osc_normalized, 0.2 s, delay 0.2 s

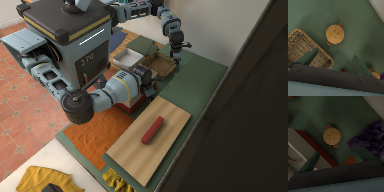R 471 17 160, 16 22 -96, 79 -62 -1, 110. L 486 373 159, 17 8 -98, 46 -89 1, 110. Base. Camera 701 -460 817, -32 55 -78, 86 51 1

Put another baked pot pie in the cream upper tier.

[0.013, 0.075, -0.045, -0.004, 0.002, 0.044, -1.00, 0.086, 0.078, -0.052, -0.001, -0.017, -0.075, -1.00, 0.000, 0.000, 0.000]
